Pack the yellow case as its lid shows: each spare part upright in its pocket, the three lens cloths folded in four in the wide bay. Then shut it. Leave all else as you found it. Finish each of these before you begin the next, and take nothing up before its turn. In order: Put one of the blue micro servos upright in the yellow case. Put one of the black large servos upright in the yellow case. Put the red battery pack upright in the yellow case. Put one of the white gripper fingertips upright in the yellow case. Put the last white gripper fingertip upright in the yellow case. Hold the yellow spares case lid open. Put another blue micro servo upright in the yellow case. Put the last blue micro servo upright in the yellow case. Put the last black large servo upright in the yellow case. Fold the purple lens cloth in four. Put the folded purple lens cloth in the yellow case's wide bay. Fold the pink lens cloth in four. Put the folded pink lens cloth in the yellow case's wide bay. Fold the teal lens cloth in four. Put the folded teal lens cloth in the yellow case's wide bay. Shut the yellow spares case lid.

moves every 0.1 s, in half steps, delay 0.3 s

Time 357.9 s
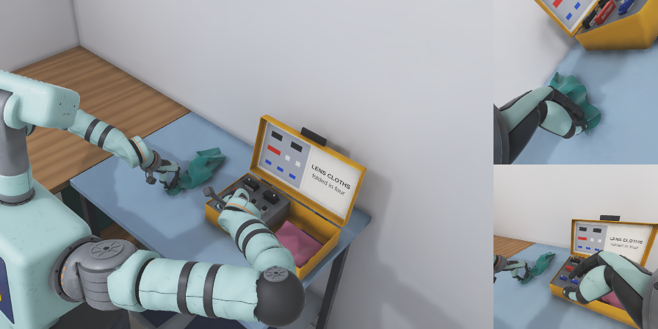C541 R497727476446571546565500576023t513526604i518553605m503570605e521673369 L456774538502600501423502436009t513473605i518452605m503451605e368707539

Lt500512499i500487499m500494500
L498500499t500510499i500491499m500497500
hold
Lm500498500
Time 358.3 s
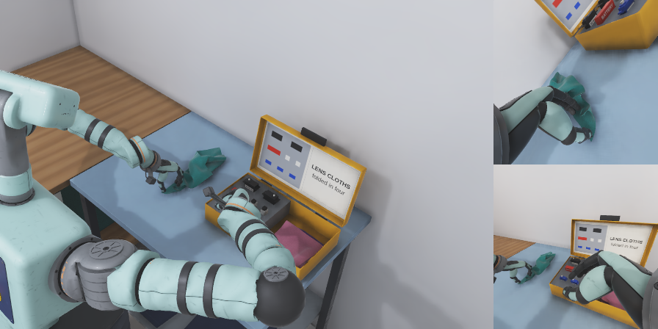C541 R497727476446571546565500576023t513526604i518553605m503570605e521673369 L456775538502600501423502436044t513488604i518431605m503432605e368707539

Lt500498501i500499500
Lt500496501i500501500
Lt500495501i500502500
L498500499i500504500
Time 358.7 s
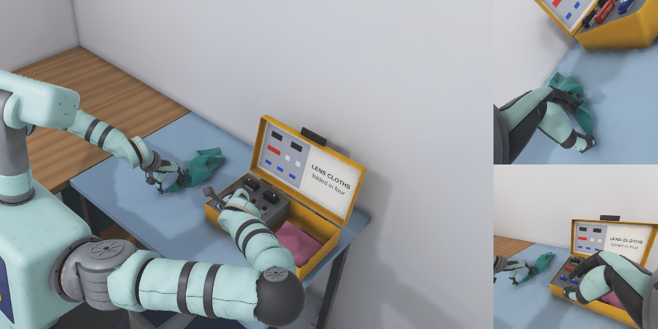C541 R497727476446571546565500576023t513526604i518553605m503570605e521673369 L456775538502600501423502436055t513496604i518425605m503430605e368707539

Lt500495500i500504501
hold
Lt501495500
Lt501497500
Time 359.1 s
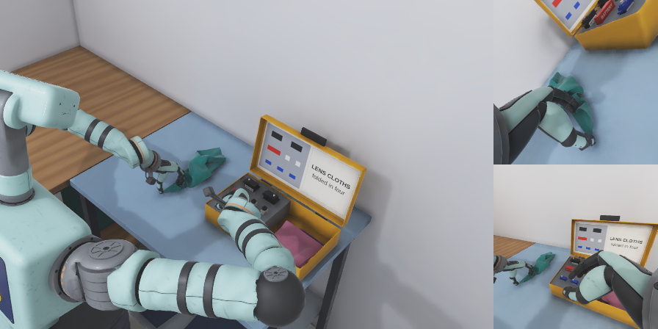C541 R497727476446571546565500576023t513526604i518553605m503570605e521673369 L456775538502600501423502436052t512494605i518428605m503430605e368707539

Lt501495500i500504500m500502500
Lt501491500i500507500m500504500
Lt501490499i500507499
Lt500491499i500507499m500504499
Lt500492499i500507499m500505499
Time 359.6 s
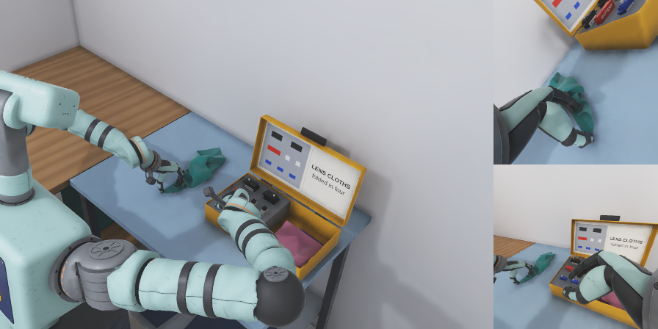C541 R497727476446571546565500576023t513526604i518553605m503570605e521673370 L456775538502600501423502436042t513487605i518433605m503432605e368707539

Lt500494499i500506500m500505500
Lt500495499i500505500m500504500
Lt500495499i500505500m500504500
hold
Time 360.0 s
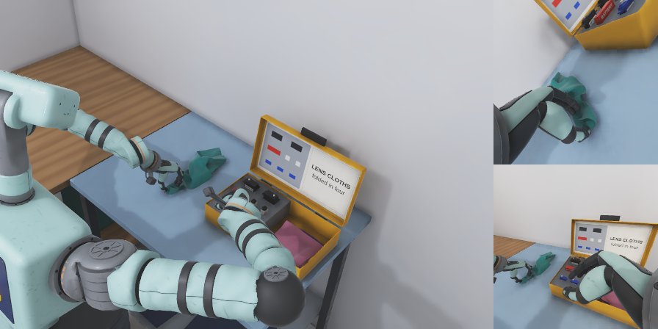C541 R497727476446571546565500576023t513526604i518553605m503570605e521673369 L456775538502600501423502436026t513478603i518440605m503438604e368707539

Lt500496500i500504500m500503500
Lt500497500i500504499m500503500
Lt500497500m500503500
Lt500497500i500504500m500503500
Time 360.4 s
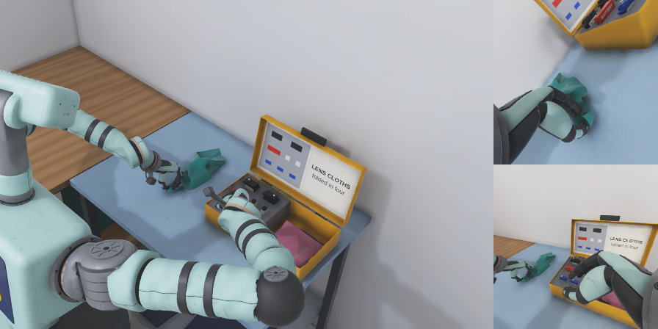C541 R497727476446571546565500576023t513526604i518553605m503570605e521673369 L456775538502600501423502436019t513474603i518444605m503441604e368707539

Li500503500
Lt500497500i500503500m500503500
Lt500496499i500503499m500503500
Li500503499
